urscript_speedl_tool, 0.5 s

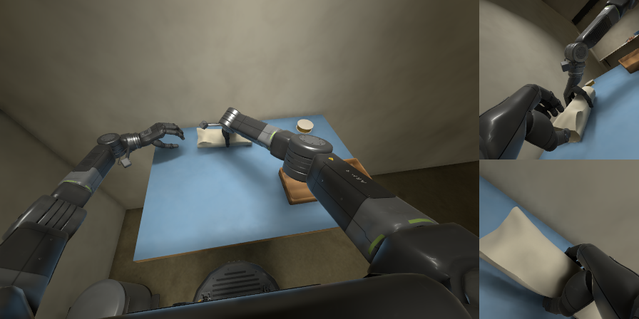R -56 589 598, 0 100 1, -12 -1 99, 62, tips 18 8 124, 21 86 125, 4 84 125, -12 85 122, -28 86 109. L -248 511 506, 63 71 32, -61 71 -35, 31, tips 15 -24 124, 21 -70 125, 4 -70 125, -13 -69 121, -27 -72 109. Base. Head -7 50. Camera 613, 0 78 63, 100 0 0

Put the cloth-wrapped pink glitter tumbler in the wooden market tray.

speedl(in_tool([0.000, -0.015, -0.096, 0.00, 0.00, 0.00]), a=5) # right
rq_move(129) # right
set_thumb([-0.001, -0.008, 0.001]) # right
set_index([0.000, 0.005, 0.001]) # right
set_middle([-0.001, 0.005, 0.000]) # right
set_ring([0.000, 0.000, 0.000]) # right
set_little([-0.001, 0.004, 0.000]) # right
speedl(in_tool([-0.001, 0.000, 0.000, 0.00, 0.00, 0.00]), a=5) # left
rq_move(174) # left
set_thumb([0.000, 0.000, 0.000]) # left
set_index([0.000, 0.000, 0.000]) # left
set_middle([0.000, 0.000, 0.000]) # left
set_ring([0.000, 0.000, 0.000]) # left
set_little([0.000, 0.000, 0.000]) # left
set_base([0.000, 0.000, 0.000])
set_head([0.00, 0.00])
